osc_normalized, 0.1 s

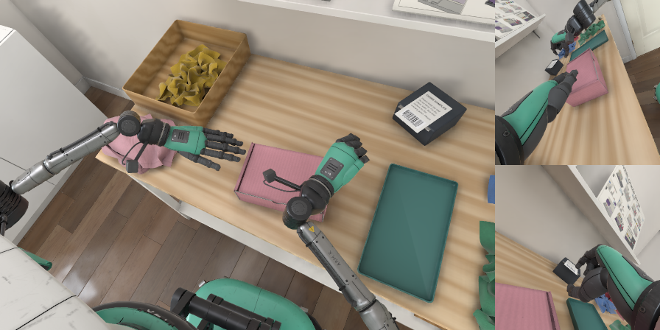R 575 -207 128, 63 -29 -72, 67 -25 70, 23, tips 16 20 124, 15 74 125, 6 44 73, -10 41 65, -21 39 59. L 472 136 98, 6 -20 -98, -23 95 -21, 30, tips 55 -104 75, 27 -144 97, 4 -153 102, -18 -145 97, -39 -119 90. Base. Camera 214 -214 776, 36 32 -88, 34 -92 -19

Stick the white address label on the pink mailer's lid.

[0.113, -0.092, 0.003, -0.022, -0.065, -0.079, 0.61, 0.005, 0.033, -0.011, 0.004, -0.038, -0.010, 0.000, 0.000, 0.000, 0.000, 0.000, 0.000, 0.000, 0.000, 0.000, 0.000, 0.000, 0.000, 0.000, 0.000, 0.000, 0.37, 0.000, 0.000, 0.000, 0.000, 0.000, 0.000, 0.000, 0.000, 0.000, 0.000, 0.000, 0.000, 0.000, 0.000, 0.000, 0.000, 0.000, 0.000]
